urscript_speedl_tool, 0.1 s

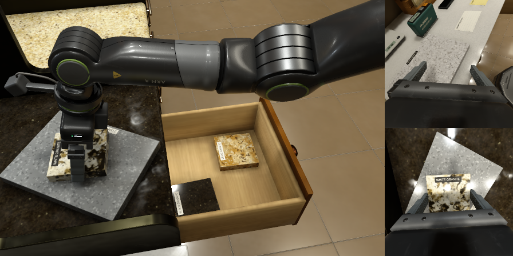R -215 465 356, -25 97 -4, -17 0 99, 101. L 19 462 -328, -60 62 50, 78 30 56, 110. Camera 683, -1 75 66, 100 2 0

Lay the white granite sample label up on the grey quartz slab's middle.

speedl(in_tool([-0.006, -0.002, 0.002, 0.00, 0.00, 0.00]), a=5) # right
rq_move(0) # right
speedl(in_tool([0.000, 0.000, 0.000, 0.00, 0.00, 0.00]), a=5) # left
rq_move(0) # left
